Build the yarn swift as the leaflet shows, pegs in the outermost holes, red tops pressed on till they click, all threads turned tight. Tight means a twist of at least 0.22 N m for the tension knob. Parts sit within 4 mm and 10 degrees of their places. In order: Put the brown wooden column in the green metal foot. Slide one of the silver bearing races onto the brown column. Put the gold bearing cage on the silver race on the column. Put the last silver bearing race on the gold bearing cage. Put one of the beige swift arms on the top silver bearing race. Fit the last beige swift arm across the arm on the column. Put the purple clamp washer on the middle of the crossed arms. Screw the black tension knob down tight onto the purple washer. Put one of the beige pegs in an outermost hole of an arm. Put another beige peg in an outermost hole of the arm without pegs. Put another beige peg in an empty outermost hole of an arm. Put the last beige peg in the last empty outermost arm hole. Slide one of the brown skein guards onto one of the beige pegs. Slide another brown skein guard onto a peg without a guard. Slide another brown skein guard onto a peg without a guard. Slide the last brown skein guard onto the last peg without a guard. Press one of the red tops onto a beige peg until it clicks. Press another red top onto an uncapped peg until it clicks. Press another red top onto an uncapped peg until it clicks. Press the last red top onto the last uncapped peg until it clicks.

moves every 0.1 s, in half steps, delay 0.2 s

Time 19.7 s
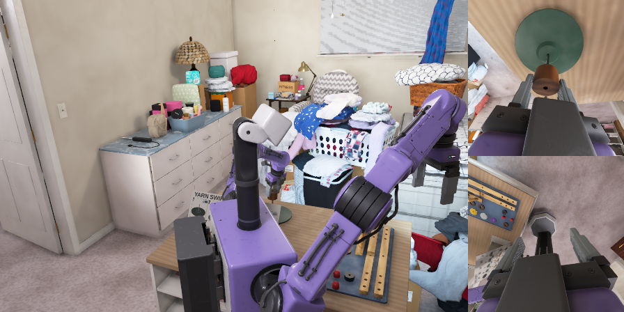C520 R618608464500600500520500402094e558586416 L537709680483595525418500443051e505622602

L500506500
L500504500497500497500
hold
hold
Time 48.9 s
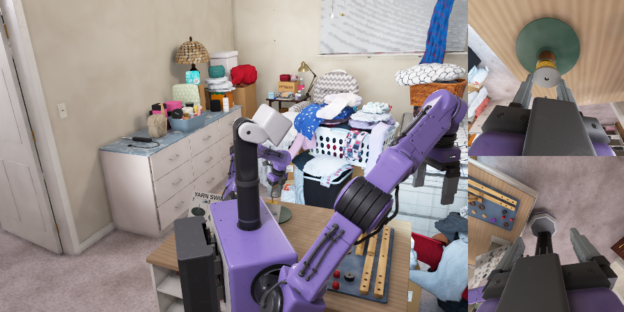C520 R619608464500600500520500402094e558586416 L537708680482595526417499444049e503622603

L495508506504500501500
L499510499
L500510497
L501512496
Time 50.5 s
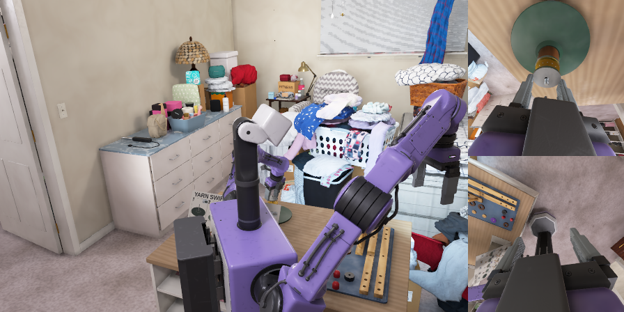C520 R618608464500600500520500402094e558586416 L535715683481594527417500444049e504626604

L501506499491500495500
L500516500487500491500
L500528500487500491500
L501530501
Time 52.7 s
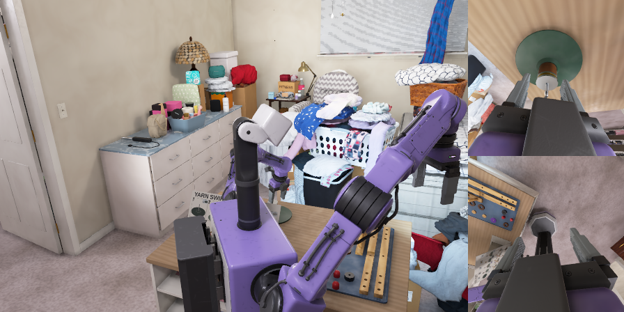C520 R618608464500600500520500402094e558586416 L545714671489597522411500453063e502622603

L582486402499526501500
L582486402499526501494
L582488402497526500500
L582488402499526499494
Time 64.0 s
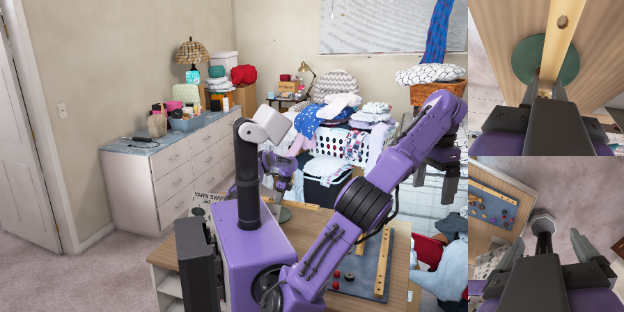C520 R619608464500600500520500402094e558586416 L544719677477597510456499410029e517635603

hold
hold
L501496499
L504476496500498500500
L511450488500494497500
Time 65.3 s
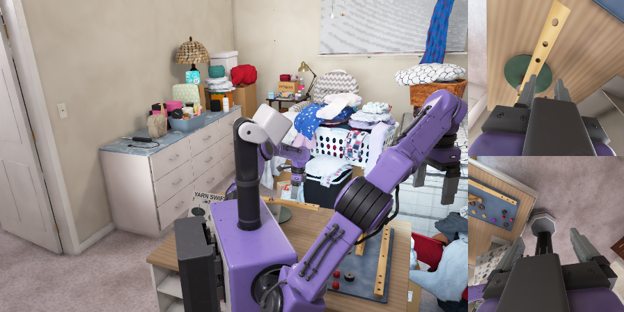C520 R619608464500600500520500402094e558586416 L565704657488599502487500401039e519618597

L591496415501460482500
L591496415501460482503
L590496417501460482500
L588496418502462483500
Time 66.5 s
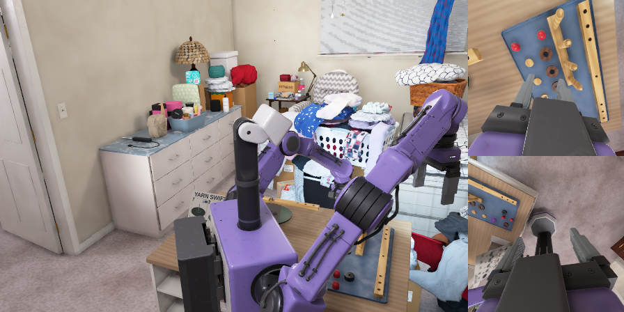C520 R619608464500600500520500402094e558586416 L615702610518597515561501421047e542604568

L587498423514460488500
L586506424514460488500
L575534430512466490500
L565566440511470491500
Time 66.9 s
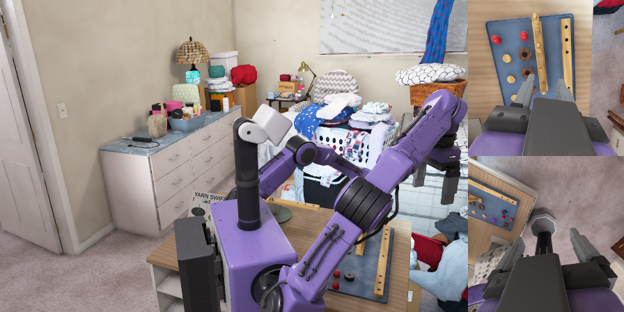C520 R619608464500600500520500402094e558586416 L631701596520594528580501440047e554608550

L549594455508476494500
L538608464507482495500
L526604475506488497500
L519586482506490497500
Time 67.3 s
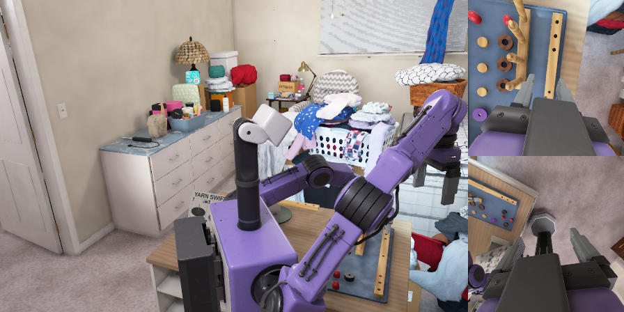C520 R619608464500600500520500402094e558586416 L642717586518591537589501454047e564625539

L511552491
hold
hold
hold
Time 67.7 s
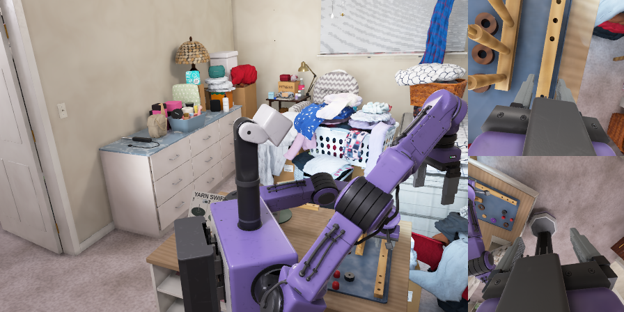C520 R619608464500600500520500402094e558586416 L645728583517590540591501458047e567636537

L499500501
hold
hold
L499514501499500499500
L499526501
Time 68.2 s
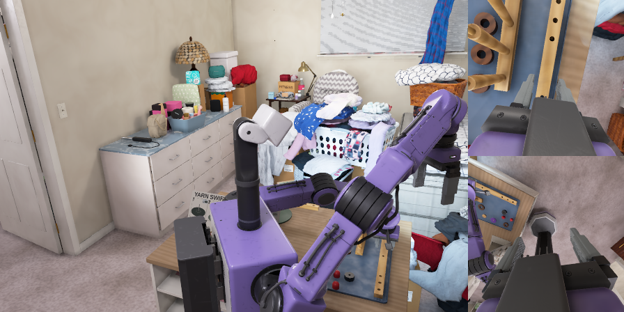C520 R619608464500600500520500402094e558586416 L645728583518590540591501458047e567636537

L499536501
L500534500
L500524500
L500512500
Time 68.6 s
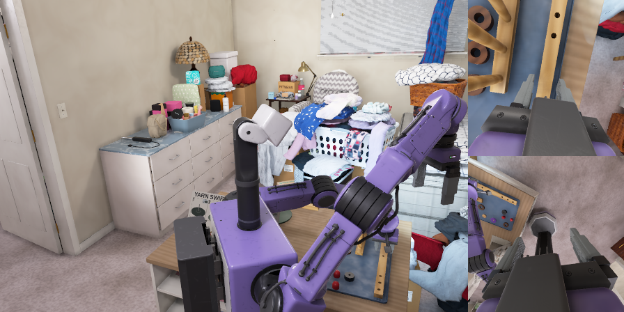C520 R619608464500600500520500402094e558586416 L644734583518590539591500458047e567640538

hold
hold
L500500500
L500500500500500500469
hold
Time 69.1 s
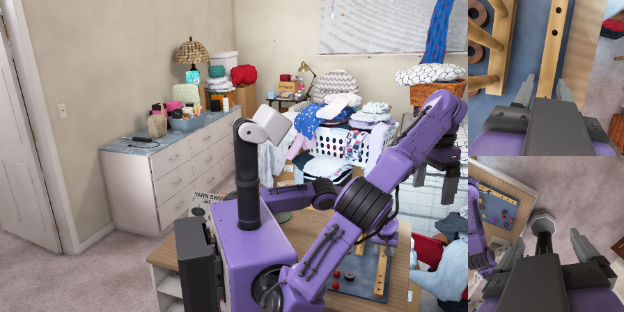C520 R619608464500600500520500402094e558586416 L644736583518590539591500458047e567641538

hold
hold
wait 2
L495476506
L488450513
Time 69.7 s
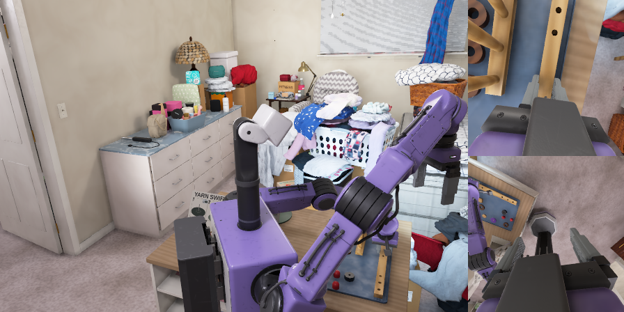C520 R619608464500600500520500402094e558586416 L644736583518590539591500458029e567641538

L480418522
L471398525500500500500
L467386530
L465386533
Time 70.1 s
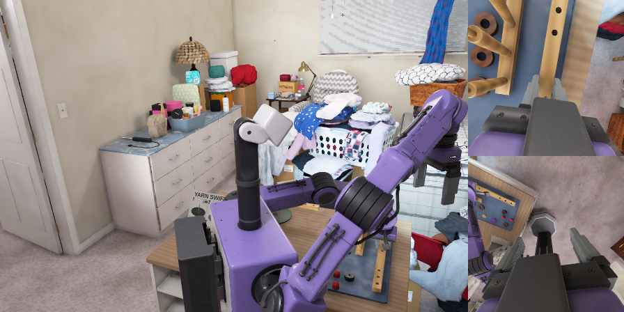C520 R619608464500600500520500402094e558586416 L642726586519590539591500458029e565629538

L458394543
L450408555
L435436568
L424466580
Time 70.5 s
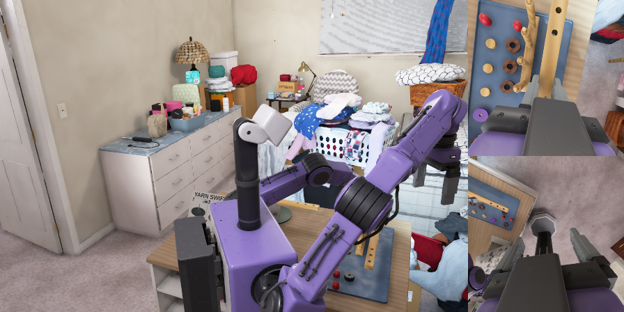C520 R619608464500600500520500402094e558586416 L635705593519590539591499457029e558612540

L416490586
L416500589
L415504587e464474560
L416506586e462478563
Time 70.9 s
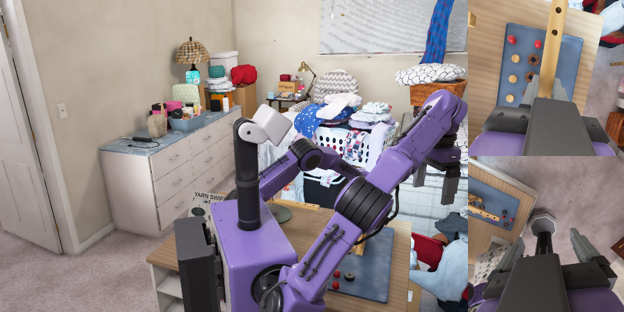C520 R619608464500600500520500402094e558586416 L621699608519590539590500457029e552604548

L416506586
L415504587
L415506587
L415504587
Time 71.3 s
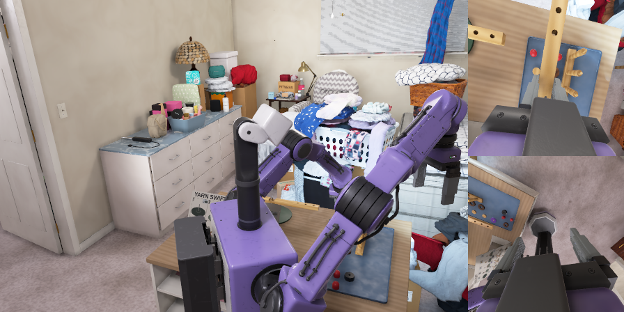C520 R619608464500600500520500402094e558586416 L604701627519590539590500457029e544600560

L416506586
L416504586
L416504589
L415504587
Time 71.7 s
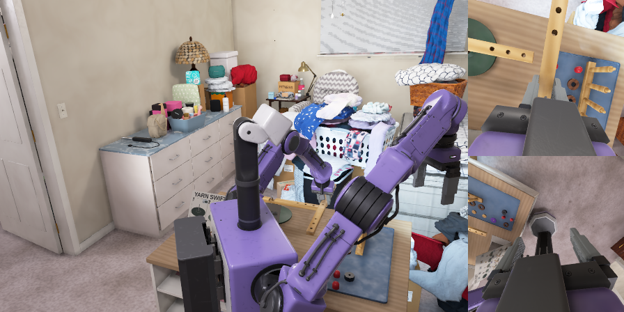C520 R619608464500600500520500402094e558586416 L590702642519590539590500457029e535600572

L416506586
L416506586
L415506587
L415504587
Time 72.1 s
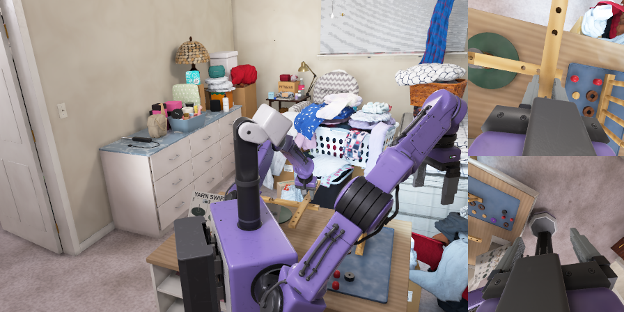C520 R619608464500600500520500402094e558586416 L572703661519590539590500457029e524603584

L416504586
L417504584
L428504575
L440502562
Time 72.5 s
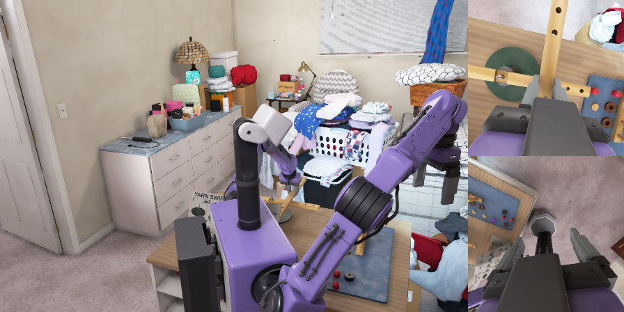C520 R619608464500600500520500402094e558586416 L559704675519590539590500457029e512609594

L463500537
hold
hold
hold
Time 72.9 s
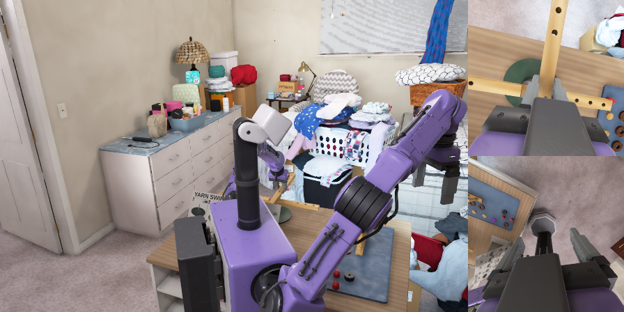C520 R618608464500600500520500402094e558586416 L548705686519590539591500458029e507614598

hold
hold
hold
L483502506502500504500
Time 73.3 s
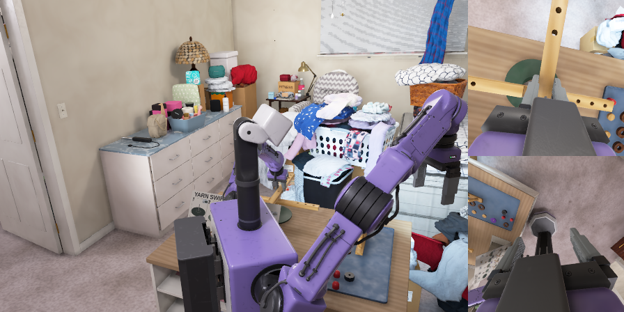C520 R619608464500600500520500402094e558586416 L549705686518590539591500458029e507614598

L468506514505502507500
L461508516505504510500
L465508514
L476504511503502506500
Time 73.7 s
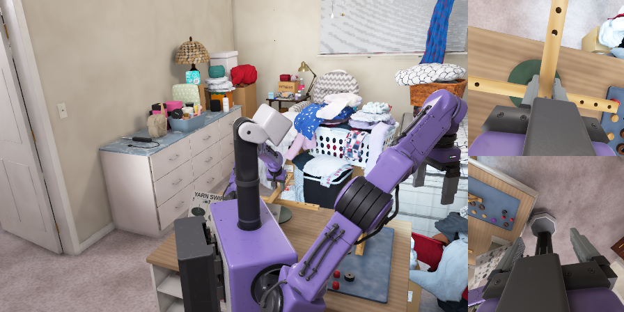C520 R619608464500600500520500402094e558586416 L544706688516590541590504457029e506615599

L487504505
L497508500
L499514499
L499516499
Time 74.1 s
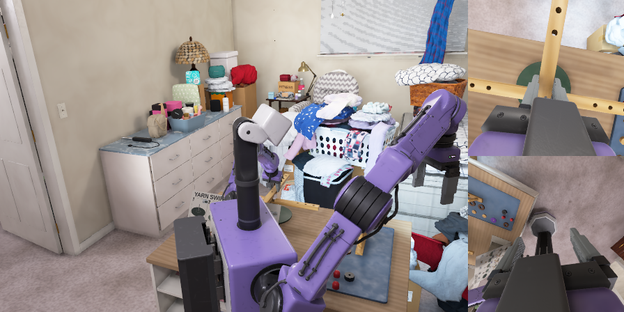C520 R618608464500600500520500402094e558586416 L541708690514590542589507456029e506616599

L499514499
L503512497
L504512496
L503514497
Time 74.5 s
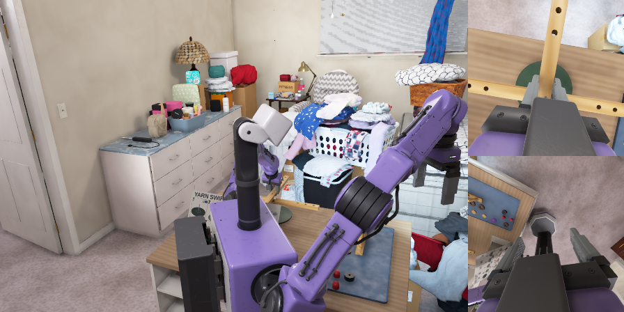C520 R619608464500600500520500402094e558586416 L541711690514590542590507456029e506617600

L501512499
L503510500
L503510500
L501508499499498499500
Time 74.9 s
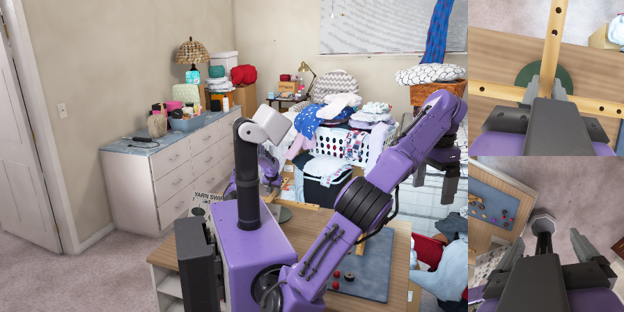C520 R618608464500600500520500402094e558586416 L541713689514590542589507456029e507619601

L499506499498498496500
hold
hold
hold
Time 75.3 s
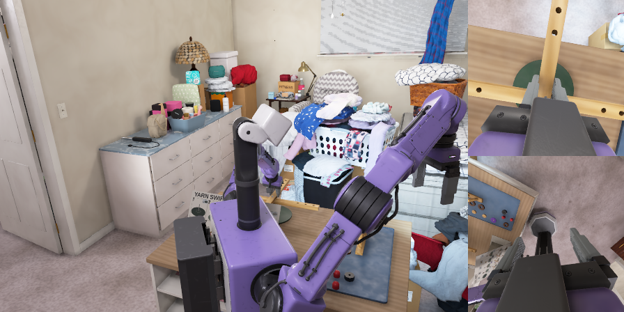C520 R619608464500600500520500402094e558586416 L541715689515590541590505456029e506620601

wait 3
L501496499
hold
hold
L500494500497500494500
L499492499495500490500
L499496499
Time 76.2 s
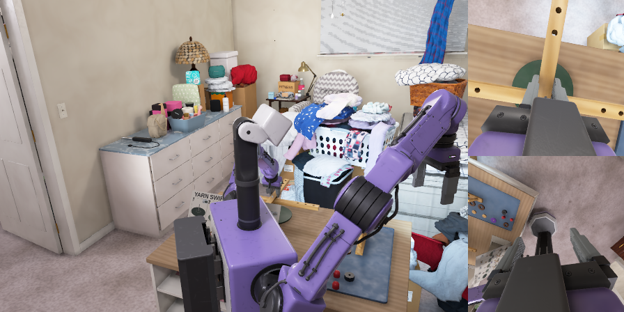C520 R619608464500600500520500402094e558586416 L541715689516590541590504456029e505620601

L499502499
L499508499e490508505
L500510500e490510505
L501510499e496510504
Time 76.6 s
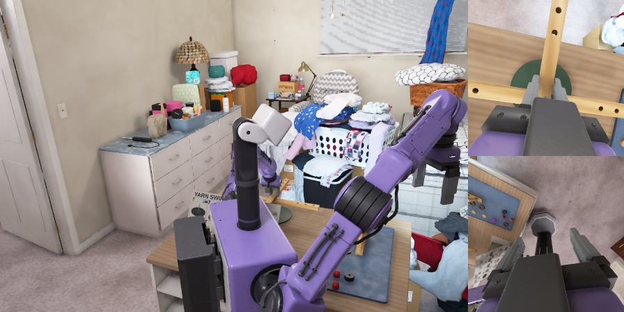C520 R618608464500600500520500402094e558586416 L541715689519590539590500456029e503621602

L499508499e499508504
Le501502501
hold
hold
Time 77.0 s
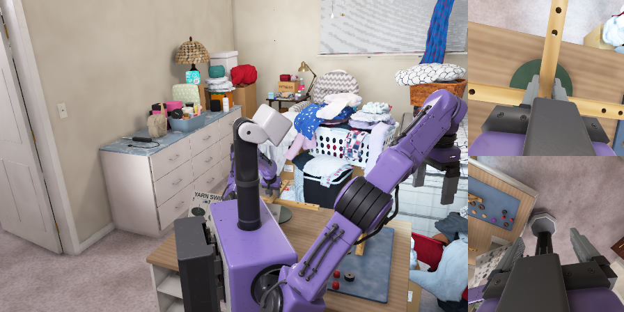C520 R619608464500600500520500402094e558586416 L541717689519590539590500456029e502622603

hold
L500500500499500499510
hold
hold
hold
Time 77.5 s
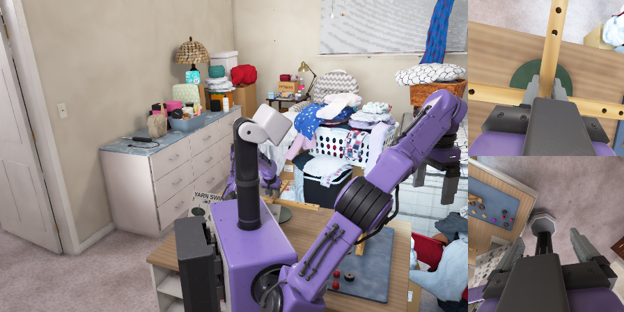C520 R619608464500600500520500402094e558586416 L541717689520590539590499456029e502622603

hold
hold
L501486496
L505462491499502501500
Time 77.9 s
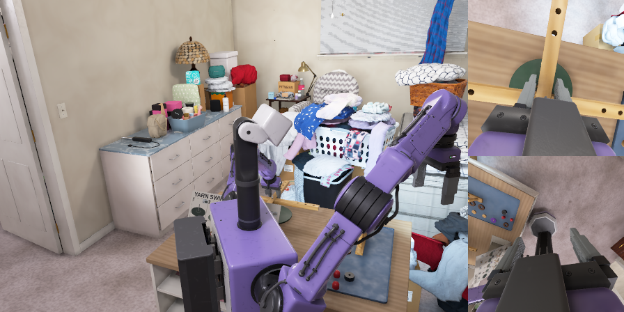C520 R619608464500600500520500402094e558586416 L541717689520590539590499456039e501622603

L517434478497506503500
L531416458493510505500
L547426434489514506500
L560458411485518508500
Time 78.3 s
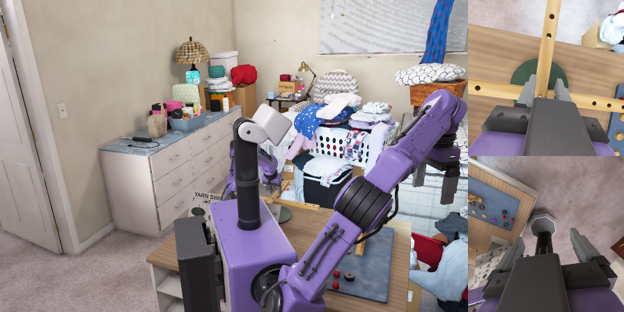C520 R618608464500600500520500402094e558586416 L544707686520591537588500453039e502615600

L566496398482520511500
L569520392481522512500
L565534391482522514504
L560536387484524512500
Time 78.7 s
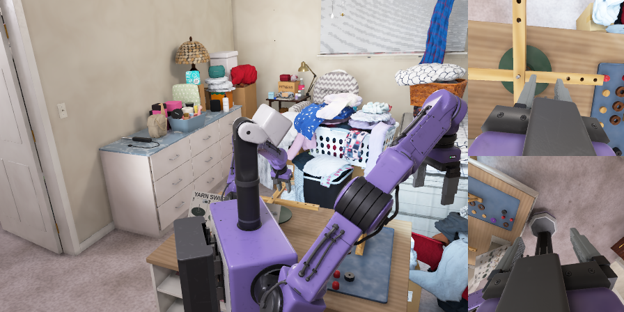C520 R618608464500600500520500402094e558586416 L555703668517595525582500443039e507607594

L556536383482524514508
L551534382482524514500
L546536382484522515508e536496484
L541536381485522513500
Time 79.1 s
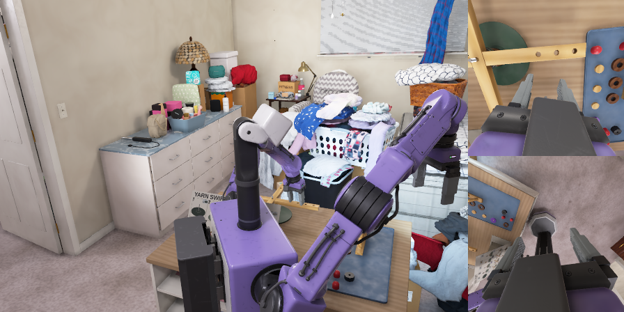C520 R618608464500600500520500402094e558586416 L566709646512599513572500431051e515604590

L537534382485522513503
L533534381485522516500
L530534378485522516500
L524534376487524518500
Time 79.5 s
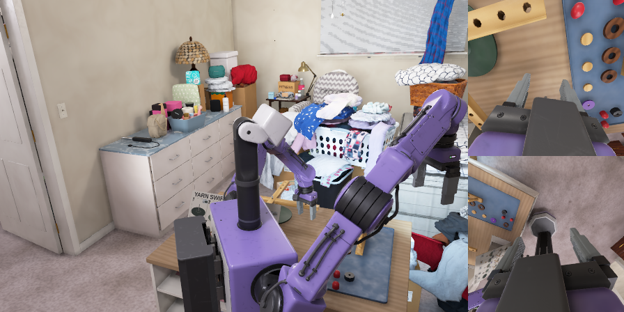C520 R618608464500600500520500402094e558586416 L573716624503600503562500421062e522604586

L520532377488524516500
L516532376489522517500
L512532378489522517500
L507532377489522517500
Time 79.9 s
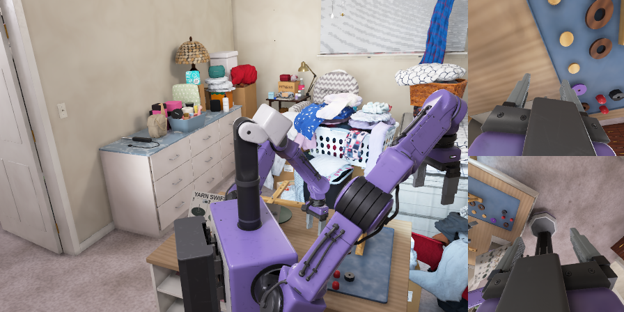C520 R619608464500600500520500402094e558586416 L577723601491600496549501413062e532604580

L505530385491520516500e544514470
L501526398492518515500
L500518429493512510500
L498508463
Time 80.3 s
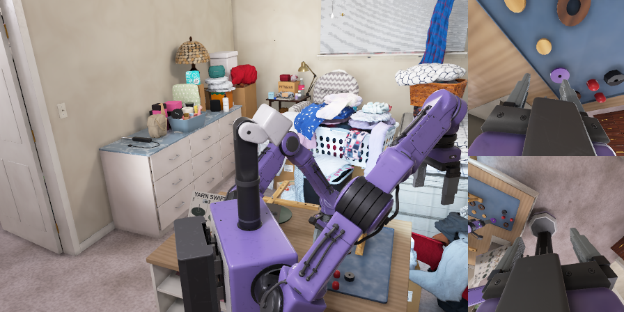C520 R619608464500600500520500402094e558586416 L578728579479598492537501407062e541606573

L499502489499502501500
hold
hold
hold
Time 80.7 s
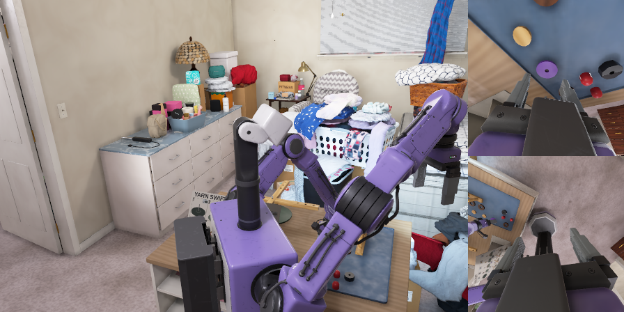C520 R618608464500600500520500402094e558586416 L578729574477597492534500406062e543607571

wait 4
L501514501
L503528503
L501534501
L501530501
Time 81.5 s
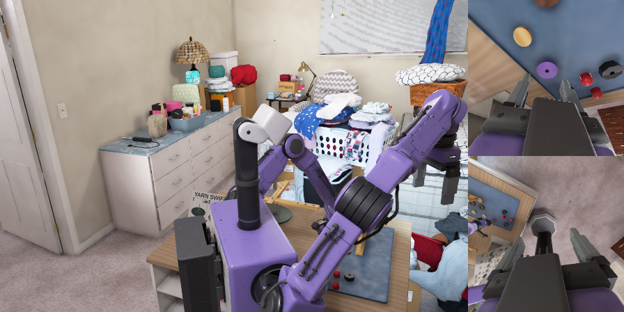C520 R618608464500600500520500402094e558586416 L578731574477597492534500406062e545609571

L500518500
L500510500
hold
hold
